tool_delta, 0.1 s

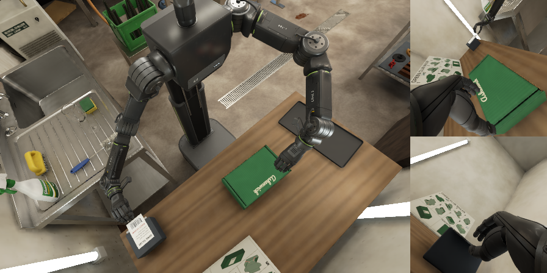R -410 862 41, 55 47 -69, 29 -88 -37, 17, tips 13 24 104, 17 54 106, 4 54 106, -11 55 102, -23 57 92. L 248 785 249, 6 100 -2, 80 -3 59, 68, tips 12 1 104, 18 -79 105, 3 -80 105, -10 -80 102, -23 -79 90. Base. Camera 945, -9 90 43, 99 10 0

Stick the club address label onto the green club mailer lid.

R500505521501500500492t500504500i500494500m500494500r500495500l500495500 L501500500500500500501t500501500i500500500m500500500r500500500l500499500 B500500500
